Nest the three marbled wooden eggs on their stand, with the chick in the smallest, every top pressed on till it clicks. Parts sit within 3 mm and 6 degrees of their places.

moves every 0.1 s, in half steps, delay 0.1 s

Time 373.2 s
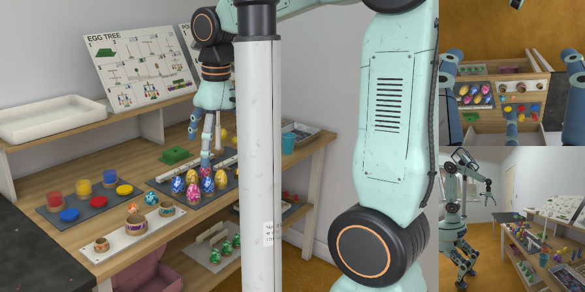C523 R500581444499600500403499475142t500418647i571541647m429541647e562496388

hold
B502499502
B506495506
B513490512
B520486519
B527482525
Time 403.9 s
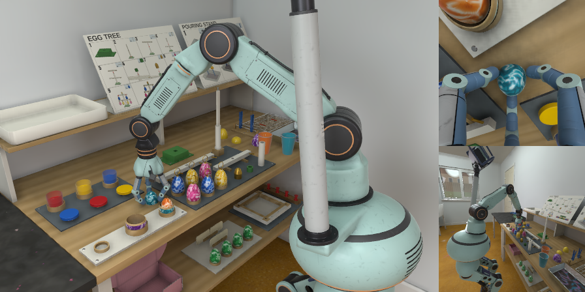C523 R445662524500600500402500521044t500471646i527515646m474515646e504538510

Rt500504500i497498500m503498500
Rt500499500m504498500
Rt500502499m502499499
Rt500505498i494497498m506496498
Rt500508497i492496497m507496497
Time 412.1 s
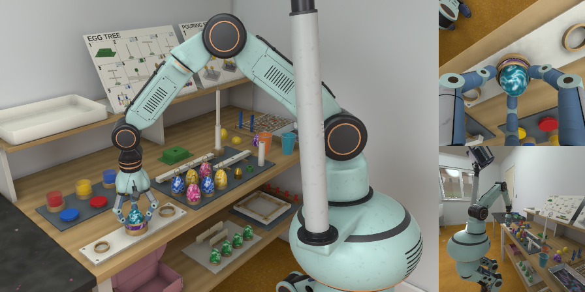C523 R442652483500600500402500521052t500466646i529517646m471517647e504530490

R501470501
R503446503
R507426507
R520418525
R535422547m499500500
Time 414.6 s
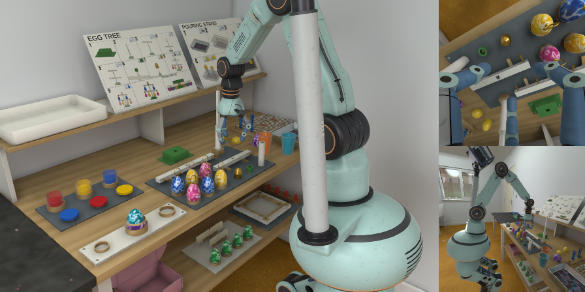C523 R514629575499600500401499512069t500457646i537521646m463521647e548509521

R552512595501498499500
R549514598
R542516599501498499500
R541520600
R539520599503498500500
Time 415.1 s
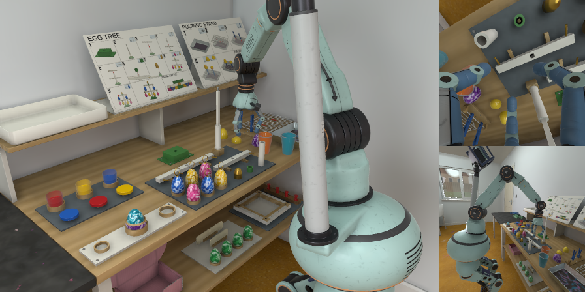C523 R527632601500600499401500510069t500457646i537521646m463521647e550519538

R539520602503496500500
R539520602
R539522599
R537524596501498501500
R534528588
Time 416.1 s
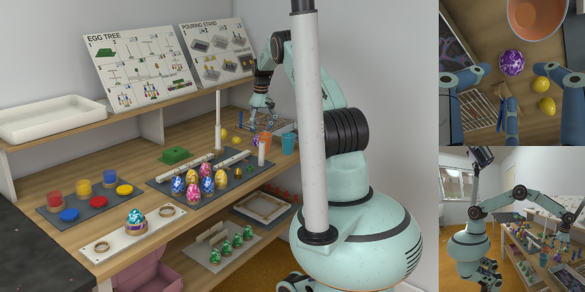C523 R544646643499600499400499507069t500457646i537521646m463521647e556549564

R500504500501498499500
R500500500
R500500500500500500500
R500502500
R499512499
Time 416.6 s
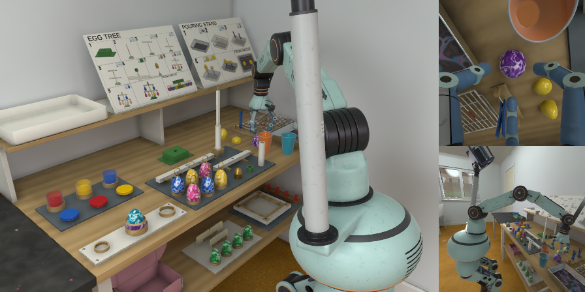C523 R544648643500600500400500507069t500457646i537521646m463521647e556550564

R497524500
R497538500
R499546499
R499544499
R500536500
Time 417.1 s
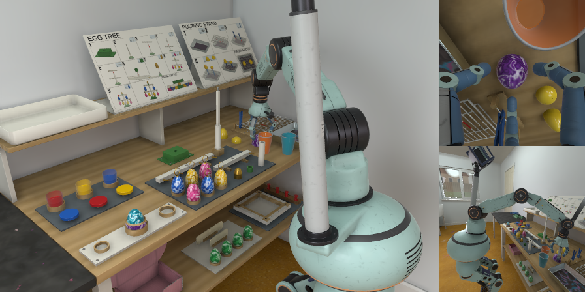C523 R543656643500600500400500507069t500457646i537521646m463521647e556554566

R500526500
R500518500
hold
hold
hold
R500500500t500505500i496498500m504497500
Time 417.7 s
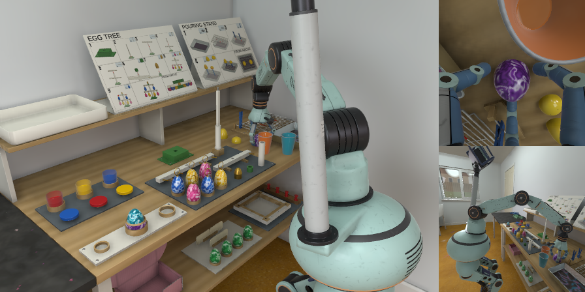C523 R543661643500600500400500507069t500457646i537521646m463521647e555558567

hold
Rm505498500
Rt500504500i496498500m505498500
Rt500504500i496498500m505498500
Rt500504500m505497500
Rt500504500i496498500m504497500
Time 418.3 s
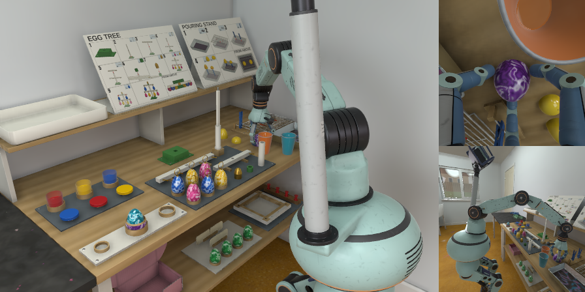C523 R543662643500600500400500507056t500464646i532518646m470518647e555558567

Rt500504500i496498500m505497500
Rt500500501i500500501m501499499
Rt500503499i496498499m505497498
Rt500507497i492495497m509494496
Rt500508497i490494496m510494496
R500494500m510494497
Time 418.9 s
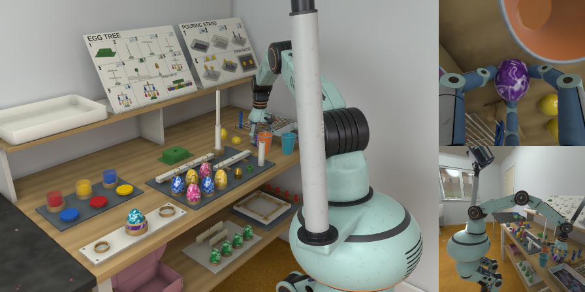C523 R543662643500600500400500507049t500467646i529517646m473516646e555558567

R500480500i491495497
R500460500
R500436500
R500416497
R497402494
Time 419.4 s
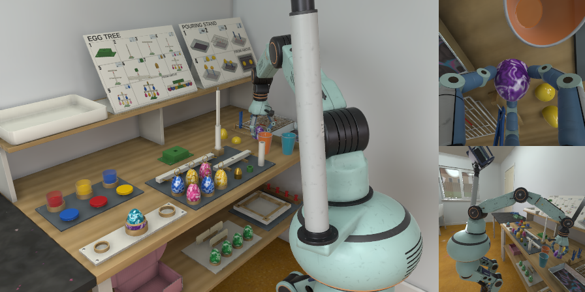C523 R543648642500600500400500507049t500467646i529517646m473516646e556550564

R490400482
R479410459
R465430436
R456458419
R451480408
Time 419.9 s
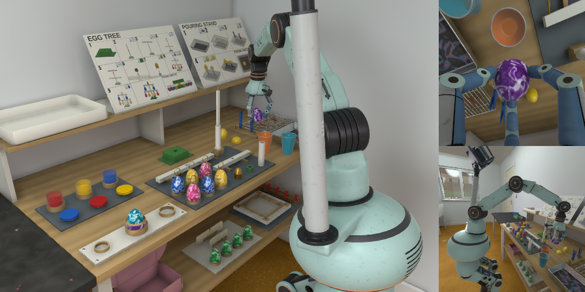C523 R537628632500600501400500507049t500467646i529517646m473516646e554535555

R448494405
R448500405
R449500404
R449500404
R448500405
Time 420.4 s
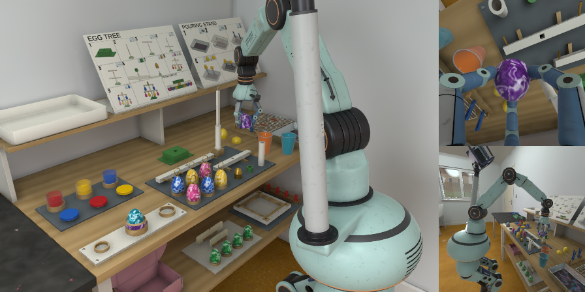C523 R524627606500600501400500507049t500467646i529517646m473516646e549519538

R448500405
R449498407
R451498405
R449500404
R448500405
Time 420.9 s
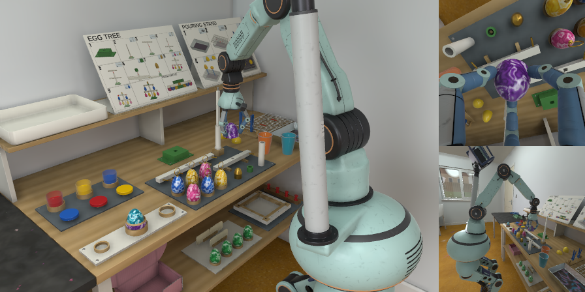C523 R509627577500600501400500507049t500467646i529517646m473516646e546510520

R448500405
R449500404
R449500404
R448500405500500500500
R448500405
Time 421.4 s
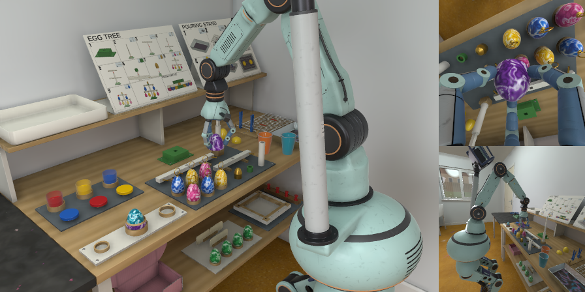C523 R496627553500600501400500507049t500467646i529517646m473516646e545506512

R448500405
R449500407
R448500405
R446500404
R445504405
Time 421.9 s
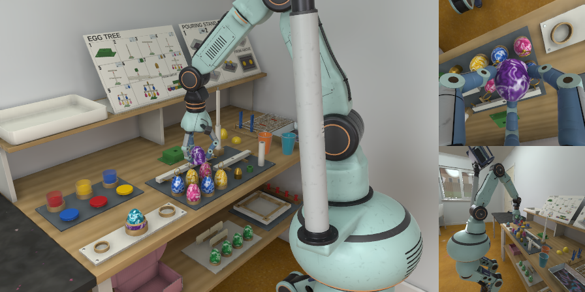C523 R481627524500600501400500507049t500467646i529517646m473516646e540505502

R442508411
R435512415
R431516419
R427522424
R421528429
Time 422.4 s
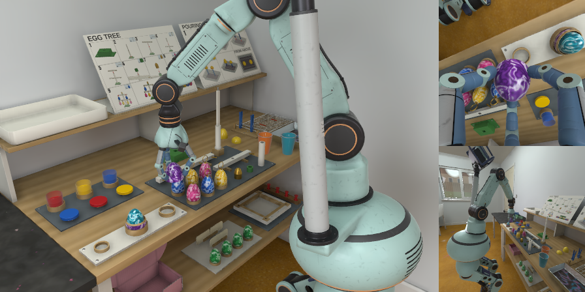C523 R465630503500600501400500507049t500467646i529517646m473516646e531509498

R419530433
R422532439
R432530446
R445528456
R459524470
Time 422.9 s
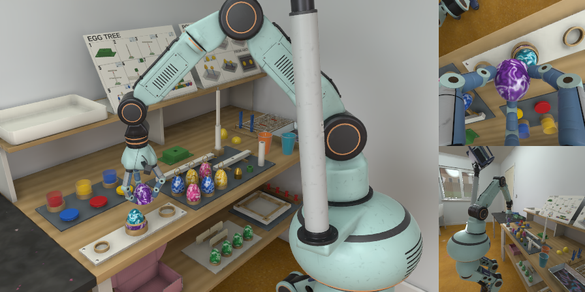C523 R444638485500600500400500507049t500467646i529517646m473516646e512522491

R477522483
R490514493
hold
hold
hold
R501512501
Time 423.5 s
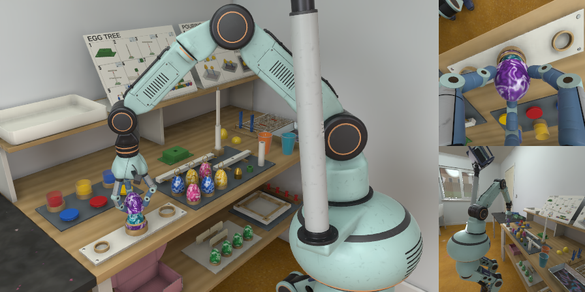C523 R441641483500600500400500507049t500467646i529517646m473516646e509525489

R501524501
R499530501
R499532501
R500530500
R501524501
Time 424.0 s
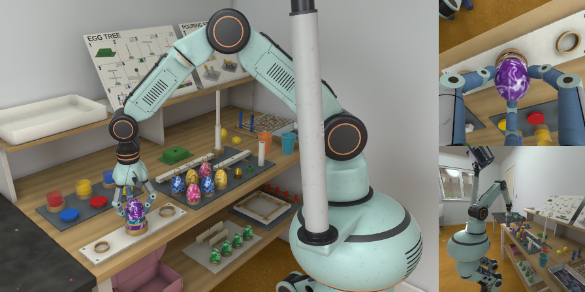C523 R441647483500600500400500507049t500467646i529517646m473516646e506528490

R500518500
R500514500
R500510500
R500510500
R500512500
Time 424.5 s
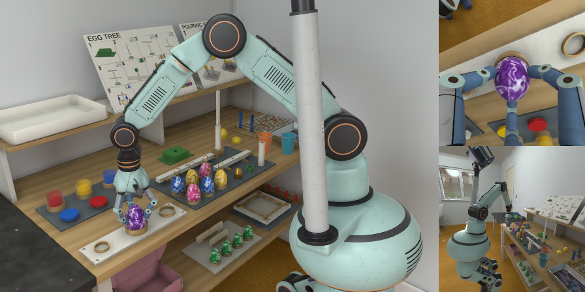C523 R441652483500600500400500507049t500467646i529516646m473516646e504530490

R500514500
R500516500m508494498
R500516500
hold
hold
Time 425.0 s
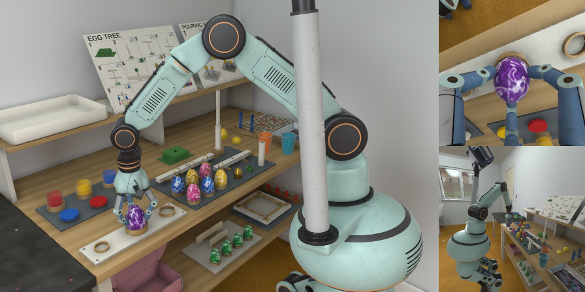C523 R441653483499600500400499507049t500466646i529517645m472515646e504531490

hold
R501502499i492495498m510496497
R501494499
R500488500
R500486500
R500490500
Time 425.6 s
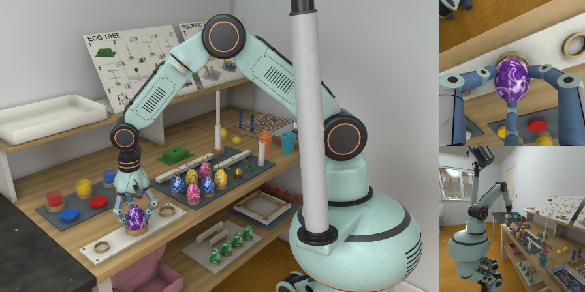C523 R441651483500600500400500507050t500467646i529517646m473516646e504530490

hold
hold
hold
R501504501
R501508501
R500508500
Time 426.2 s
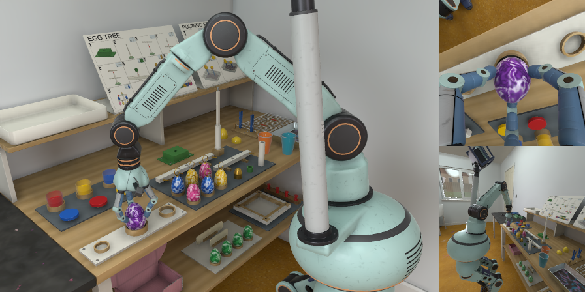C523 R441651483500600500400500507050t500467646i529517646m473516646e505530490

R500506500t500506499i493496498m507495498
Rt500502500i498499500m502498500
Rt500499500i501501500m499501500
Rt500497500i503502500m498502500
Rt500495500i504502500m496503500
